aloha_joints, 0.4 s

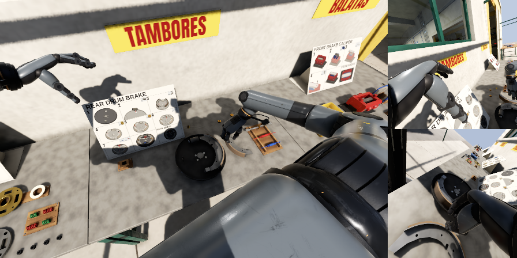R joints 1 68 -23 88 104 -66 -87, 396 -430 97, -7 -4 -100, 17 98 -5, 17, tips 17 30 124, 25 64 125, 6 64 125, -13 40 66. L joints 53 48 -33 90 110 -53 -13, 639 36 469, -12 -62 -78, -60 67 -44, 96, tips 17 13 122, 29 -106 123, 6 -107 125, -18 -107 121. Torso joints 878. Camera 113 -39 784, 51 -31 -81, -52 -85 0
[0.924, 0.844, -0.582, 1.576, 1.928, -0.918, -0.225, 1.00, 0.017, 0.013, 0.122, 0.029, -0.106, 0.123, 0.006, -0.107, 0.125, -0.018, -0.107, 0.121, 0.013, 1.189, -0.394, 1.531, 1.824, -1.153, -1.513, 0.18, 0.017, 0.030, 0.124, 0.025, 0.064, 0.125, 0.006, 0.064, 0.125, -0.013, 0.040, 0.066, 0.878]

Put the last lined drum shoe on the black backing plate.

[0.924, 0.845, -0.581, 1.576, 1.929, -0.919, -0.225, 1.00, 0.017, 0.013, 0.122, 0.029, -0.106, 0.124, 0.006, -0.107, 0.125, -0.018, -0.107, 0.121, 0.025, 1.168, -0.391, 1.468, 1.882, -1.191, -1.704, 0.18, 0.017, 0.030, 0.124, 0.025, 0.064, 0.124, 0.006, 0.064, 0.125, -0.013, 0.040, 0.067, 0.878]
